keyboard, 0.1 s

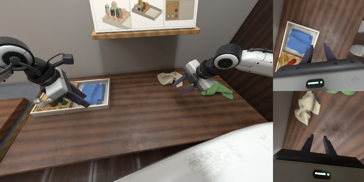R 231 401 370, -20 92 32, 49 38 -78, 44. L -235 363 264, 19 96 19, 57 5 -82, 45. Base. Head -19 49. Camera 1302, 0 75 66, 100 0 0

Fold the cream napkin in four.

R> d13 f1 w9 e3 j1 L> d4 f1 s6 e4
